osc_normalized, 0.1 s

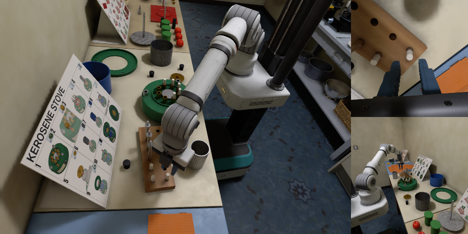R 542 519 104, 0 -1 -100, -68 74 -1, 26. Base. Camera 683 846 722, -25 -63 -73, -96 23 13

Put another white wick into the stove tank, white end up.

[0.000, 0.000, 0.000, 0.000, 0.000, 0.000, 0.53, 0.000, 0.000, 0.000]
